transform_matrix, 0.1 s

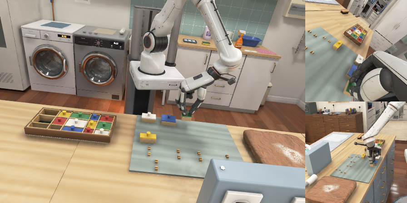R 487 77 87, 1 0 -100, -23 -97 0, 4, tips 21 51 176, 34 77 178, 9 76 177, -14 57 86, -30 57 77. Base. Camera 1259 -342 579, -84 26 -48, 23 96 12
matrix: 0.972 -0.234 0.007 0.487 -0.234 -0.972 0.001 0.077 0.006 -0.002 -1.000 0.087; gripper: 0.004; thumb: 0.021 0.051 0.176; index: 0.034 0.077 0.178; middle: 0.009 0.076 0.177; ring: -0.014 0.057 0.086; little: -0.030 0.057 0.077
base: 0.000 0.000 0.000

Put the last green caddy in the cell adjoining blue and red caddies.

matrix: 0.972 -0.236 0.005 0.488 -0.236 -0.972 0.000 0.045 0.005 -0.001 -1.000 0.112; gripper: 0.000; thumb: 0.023 0.067 0.171; index: 0.031 0.068 0.175; middle: 0.008 0.070 0.175; ring: -0.014 0.058 0.083; little: -0.030 0.057 0.075
